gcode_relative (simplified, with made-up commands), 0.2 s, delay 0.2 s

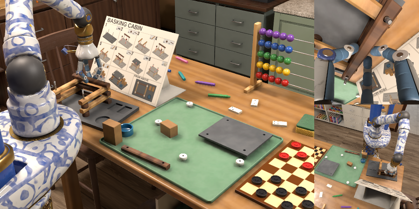R 536 116 105, -2 -3 -100, 98 -19 -2, 20, tips 0 -25 147, 13 9 144, -11 9 144. Base. Camera -785 -801 840, 79 37 -48, 41 -91 -4

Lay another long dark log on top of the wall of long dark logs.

G91 G1 X0.5 Y-0.2 Z0.3 A0.0 B0.0 C0.0 S25.5
M100 (thumb) 0.0 -2.0 0.5
M100 (index) 2.1 1.3 0.1
M100 (middle) -1.1 1.5 0.1
